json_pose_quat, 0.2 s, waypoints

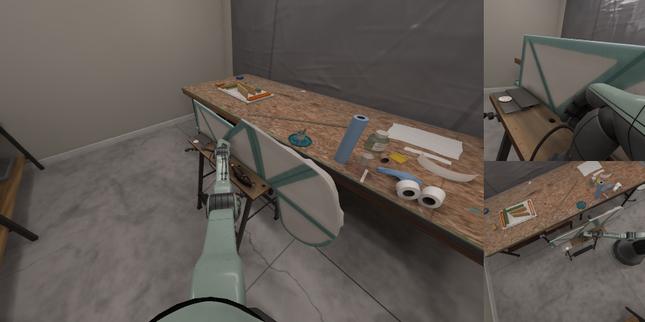R 924 -349 798, 55 10 -83, 61 -73 32, 59, tips 19 17 149, 28 96 150, 5 96 150, -16 96 145. Base. Head -31 40. Camera 103 -44 1451, 65 -39 -65, -52 -86 0
{"arm": {"position": [0.924, -0.349, 0.798], "rotation": [0.062, 0.883, 0.365, 0.286], "gripper": 0.059, "thumb": [0.019, 0.017, 0.149], "index": [0.028, 0.096, 0.150], "middle": [0.005, 0.096, 0.150], "ring": [-0.016, 0.096, 0.145]}, "base": [0.000, 0.000, 0.000], "head": [-0.542, 0.704]}

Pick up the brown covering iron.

{"arm": {"position": [0.925, -0.350, 0.797], "gripper": 0.060, "index": [0.027, 0.096, 0.150]}, "head": [-0.543, 0.704]}
